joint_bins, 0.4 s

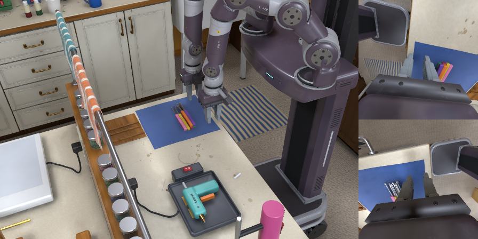R joints -7 28 37 110 4 4 -88, 345 -151 833, 0 0 -100, -100 -2 0, 28. L joints -33 40 20 112 -2 9 -55, 338 11 836, 0 1 -100, 100 2 0, 28. Torso joints 728. Base. Camera 823 1033 1780, -25 -72 -64, -93 36 -4

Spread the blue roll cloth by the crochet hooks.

126 137 128 126 109 120 150 77 129 136 130 122 127 124 128 76 128 128 128 128
